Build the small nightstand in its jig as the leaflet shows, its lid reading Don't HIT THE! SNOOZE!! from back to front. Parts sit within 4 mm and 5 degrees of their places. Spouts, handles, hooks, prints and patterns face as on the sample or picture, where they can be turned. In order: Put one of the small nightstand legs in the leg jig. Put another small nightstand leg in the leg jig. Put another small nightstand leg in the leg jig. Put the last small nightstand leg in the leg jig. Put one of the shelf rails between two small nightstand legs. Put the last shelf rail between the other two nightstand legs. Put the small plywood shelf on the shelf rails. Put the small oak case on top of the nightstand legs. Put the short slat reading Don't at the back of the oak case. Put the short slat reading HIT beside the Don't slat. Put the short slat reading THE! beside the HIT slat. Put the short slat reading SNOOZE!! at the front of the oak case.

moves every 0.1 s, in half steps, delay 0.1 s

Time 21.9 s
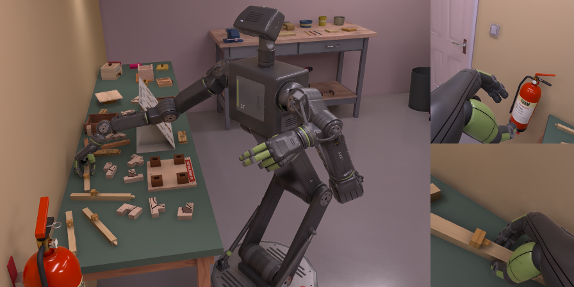C527 R353735651506598480404500474020t515529624i524564625m506565625r490540566l478539559e446673684 L521634493422557525545525586041t515482624i524425625m507425625r490460566l479461560e600678527

Rt500503499i500498499m500499499
Rt501509498i499497499m500497499r500500498l501501498
Rt501515496i499495498m499494498r500500497
Ri499494498l501500497
Rt501514496i499493498m500493497r500500497l500500498
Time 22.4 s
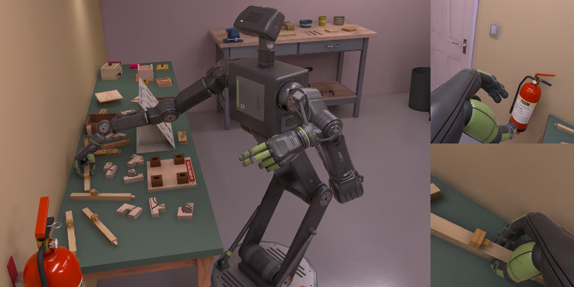C527 R353735651506598480404500474018t515531624i523563625m506564625r490540563l479539557e446673684 L521634493422557525545525586041t515482624i524425625m507425625r490460566l479461560e600678527

Rr500500497l500500498
Rr500500497l500500498
Rr500500497l501501498
hold
R502492501r500501498l500501498
R502474501
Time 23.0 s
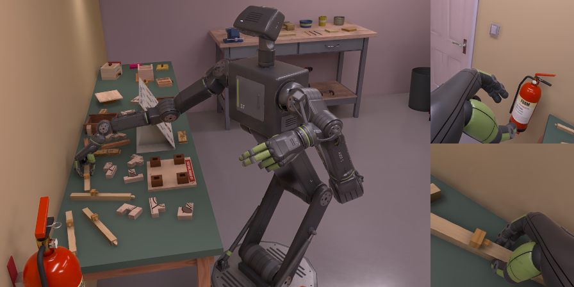C527 R353735651506598480404500474017t515531624i523563625m507563625r491540559l479540554e446673684 L521634493422557525545525586041t515482624i524425625m507425625r490460566l479461560e600678527

R502450501
R502426501502500501500r499501498l500501498
R504410498505498503500
R513408492516496509500
R524418487525492513500r500502499
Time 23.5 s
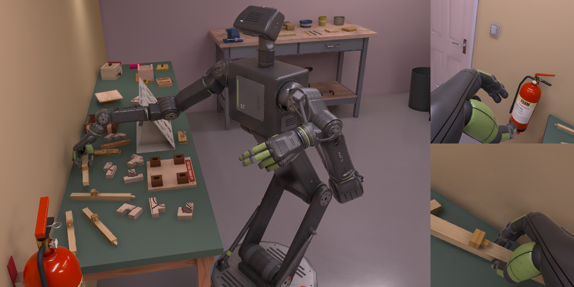C527 R353720651505598482404499473017t515531624i523563625m507563625r490541556l478542551e446672690 L521634493422557525545525586041t515482624i524425625m507425625r490460566l479461560e600678527

R529438484530490516500
R529456484531490519500
R527464482529490518500
R528466485530490516500
R529468484532488518500
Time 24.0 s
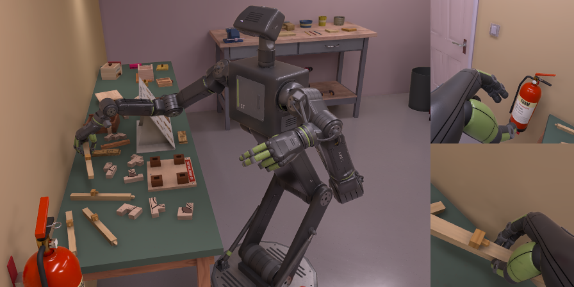C527 R359705648489599508407493464017t515531624i523563625m507563625r490543556l478542551e448672696 L521634493422557525545524586041t515482624i524425625m507425625r490460566l479461560e599678527

R529468484531488519500
R528468485531490519500
R528468485532490518500
R528468485532490518500
R528470485531490519500
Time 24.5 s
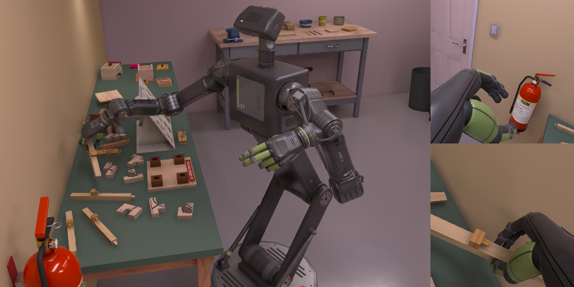C527 R366695644468587537414489451017t515531624i523563625m507563625r490543556l478542551e448672697 L521634493422557525545525586041t515482624i524425625m507425625r490460566l479461560e599678527

R528470485529490518500
R526470487530490516500
R525472489530490516500
R524476490526492516500
R520480492521494512500
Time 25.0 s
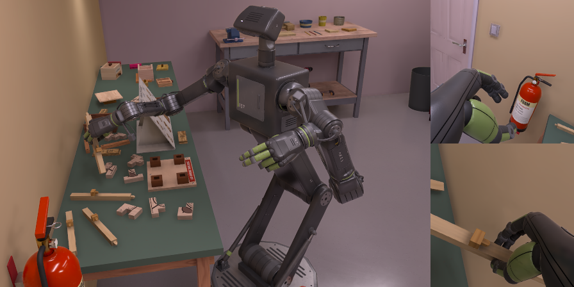C527 R373687641450567555421490440017t515531624i523563625m507563625r490543556l478542551e448671697 L521634493422557525545524586041t515482624i524425625m507425625r490460566l479461560e599678527

R513484495516494509500
R507490497
R503496500502500501500
R502498501
hold
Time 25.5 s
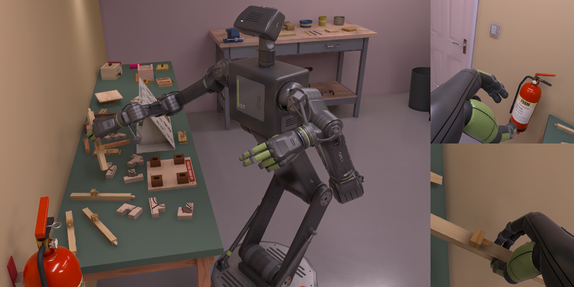C527 R375684639445559559423491437017t515531624i523563625m507563625r490543556l478542551e448671696 L521634493422557525545524586041t515482624i524425625m507425625r490460566l479461560e599678527

hold
hold
R500498503
R499498504
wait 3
B500502497
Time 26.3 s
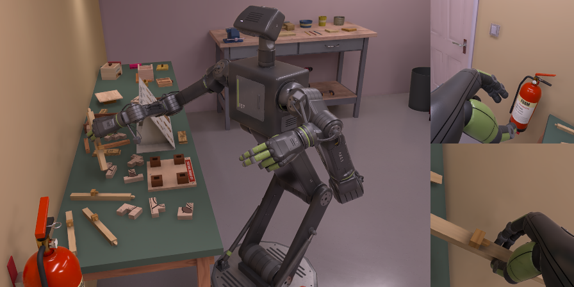C527 R375684640445559559423491437017t515531624i523563625m507563625r490543556l478542551e448671696 L521634493422557525545524586041t515482624i524425625m507425625r490460566l479461560e599678527

B502508488
B504518475
B506527463
B508535452
B511542442
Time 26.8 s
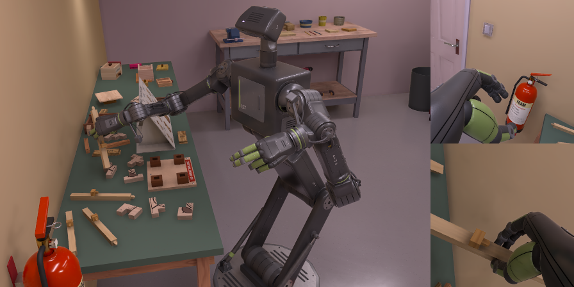C527 R379684647450559563418491444017t515531624i523563625m507563625r490543556l478542551e459671696 L512633489424557531552525582041t515482624i524425625m507425625r490460566l479461560e592678512

B513547433
B514550428
B514552426
B514552426
B514551427
